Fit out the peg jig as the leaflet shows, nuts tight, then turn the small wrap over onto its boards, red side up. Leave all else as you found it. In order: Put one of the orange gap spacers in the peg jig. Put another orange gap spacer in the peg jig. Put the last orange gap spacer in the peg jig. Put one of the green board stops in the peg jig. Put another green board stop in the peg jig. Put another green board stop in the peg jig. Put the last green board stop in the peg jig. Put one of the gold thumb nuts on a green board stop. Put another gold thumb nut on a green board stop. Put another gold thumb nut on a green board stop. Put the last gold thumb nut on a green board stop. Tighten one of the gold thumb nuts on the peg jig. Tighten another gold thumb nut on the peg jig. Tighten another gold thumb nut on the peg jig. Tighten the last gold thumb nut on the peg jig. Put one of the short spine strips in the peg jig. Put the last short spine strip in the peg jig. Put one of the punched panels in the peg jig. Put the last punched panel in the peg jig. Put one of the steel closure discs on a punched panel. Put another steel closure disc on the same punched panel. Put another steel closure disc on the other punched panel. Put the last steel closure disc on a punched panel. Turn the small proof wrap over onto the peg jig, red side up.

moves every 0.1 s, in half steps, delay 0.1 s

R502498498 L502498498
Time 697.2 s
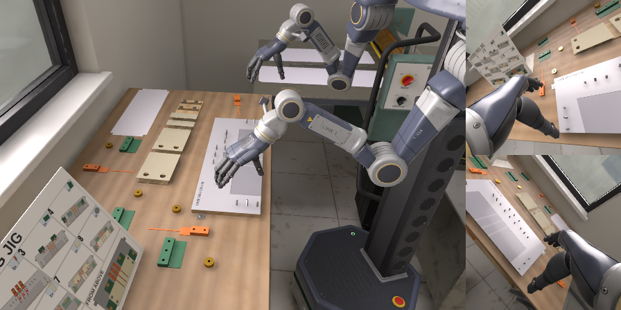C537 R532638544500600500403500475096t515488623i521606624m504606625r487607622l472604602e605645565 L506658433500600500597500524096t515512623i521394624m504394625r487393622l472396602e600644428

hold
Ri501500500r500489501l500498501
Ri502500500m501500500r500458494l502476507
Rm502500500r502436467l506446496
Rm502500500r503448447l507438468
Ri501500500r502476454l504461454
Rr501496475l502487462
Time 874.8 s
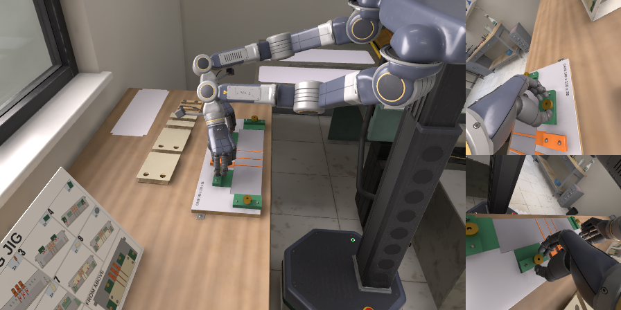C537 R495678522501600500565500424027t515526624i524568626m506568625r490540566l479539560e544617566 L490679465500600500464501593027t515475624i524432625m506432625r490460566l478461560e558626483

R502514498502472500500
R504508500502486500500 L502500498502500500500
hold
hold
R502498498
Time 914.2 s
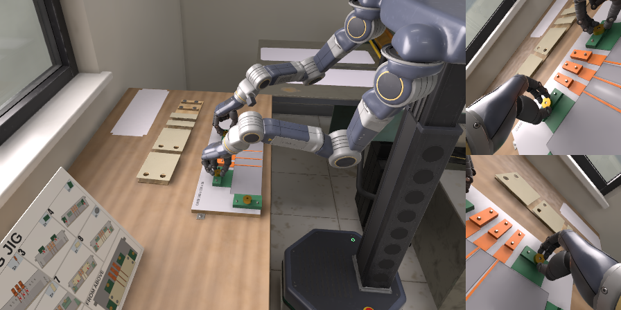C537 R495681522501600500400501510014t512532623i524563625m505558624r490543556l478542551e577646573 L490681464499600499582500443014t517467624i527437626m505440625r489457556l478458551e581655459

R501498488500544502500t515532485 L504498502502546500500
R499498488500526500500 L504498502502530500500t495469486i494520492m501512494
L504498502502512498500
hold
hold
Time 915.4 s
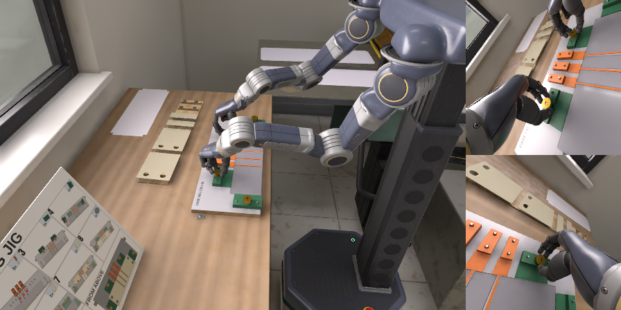C537 R495681521501600499405501530022t509527624i524566625m505562625r490543556l478542551e574646569 L490681464499600500568501426021t518471624i525432626m505437625r489457556l478458551e576654459

Rt504494500m502511500r500499505l500499504 Lt498506500i499497499m502490500r500502506l500501504
Rt502498500m501505500r500499504l501498504 Lm501495500r500501504l501501503
Rm501500500r500500507l501499506 Lm501500500r500500503l501501506
R502488500r500499505l501499504 L502488500r500500502
R502468500r500500504l500500503 L502468500t499500500i499500500r500500502e485488515
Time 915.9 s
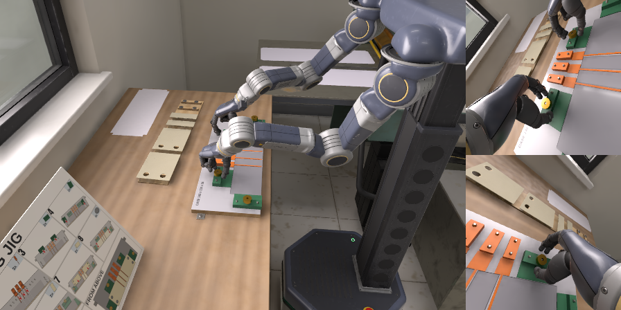C537 R495681521501600499405501530037t514521624i524572625m506574625r490541562l479539556e574646569 L490681465499600500568500426037t516478624i524427625m506426625r490460561l478460556e576654459

R504454502500490500500 L504452496500490500500r500500502e488488519
R509448507500472500500r500500501l500500501 L509448491500470500500r500500502e503494516
R515456513500448500500 L513458485500446500500r500500502e527502512
R521478518500424500500 L516478481500420500500r500500502e552510506
R524494520500408500500 L518494479500406500500e560512505
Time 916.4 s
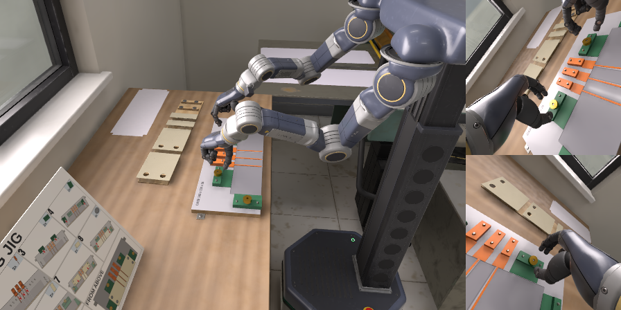C537 R496670522501600500400501508037t514521624i524572625m507573625r490540566l479539559e574643575 L491670463500600500583500444036t515479624i523427625m507428625r490460565l479461559e578653463

R524498522498404500500 L518498477500402500500e553506510
R522500522498404500500 L516500475500402500500e539496519
R522500522498404500500 L516500475500402500500
R522500522498404500500 L518500475500402500500
R522498522498404500500 L518500475498402498500
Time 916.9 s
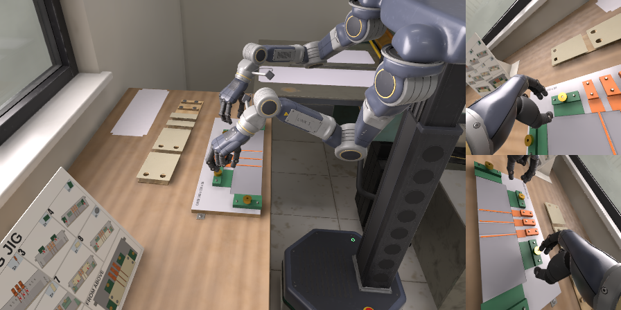C537 R503670528501600501432501427037t514521624i524572625m507573625r490540566l479539559e582633590 L496669457500600501595500533036t515479624i523427625m507428625r490460566l479461559e590653467

R524498520498404500500 L518500475498402498500
R524498520498404500500 L518500475500400500500
R524500520500404500500 L518500475500400500500
R525500518500404498500e435460483 L518500473498402498500e440446541
R524498520500404498500e434456478 L518500473500402498500e433442537
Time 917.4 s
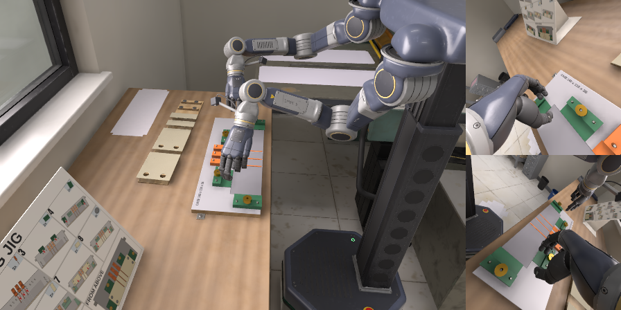C537 R509670535499600500518500402037t514521624i524572625m507573625r490540566l479539559e571625590 L501669451499600501528500596036t515479624i523427625m507428625r490460566l479461559e584644479

R524498520500404498500e440462475 L518500473500402500500e426424540
R527498518502404498500e442450477 L518498473500402500500e420398544
R525500518502402500500e441420483 L520498478500402500500e413382533
R522500520502404500500e443402481 L520500478500402500500e407384508
R520498520502406498500e454422476 L518500475500402500500e405396482
